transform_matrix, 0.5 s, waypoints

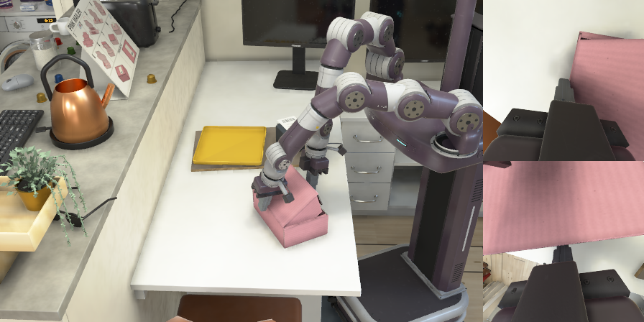R 399 -15 93, 14 7 -99, 5 -100 -6, 0. L 567 -16 77, 16 -26 -95, -99 -5 -15, 0. Base. Camera 1055 1250 1164, -27 -79 -56, -93 35 -5
right matrix: 0.988 0.055 0.142 0.399 0.046 -0.997 0.067 -0.015 0.146 -0.059 -0.988 0.093; gripper: 0.000
left matrix: 0.007 -0.987 0.158 0.567 -0.965 -0.048 -0.259 -0.016 0.264 -0.151 -0.953 0.077; gripper: 0.000
base: 0.000 0.000 0.000

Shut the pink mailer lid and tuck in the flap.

right matrix: 0.955 0.078 0.287 0.406 0.042 -0.991 0.130 -0.013 0.295 -0.112 -0.949 0.095
left matrix: -0.042 -0.901 0.432 0.567 -0.977 -0.053 -0.205 -0.016 0.208 -0.431 -0.878 0.083
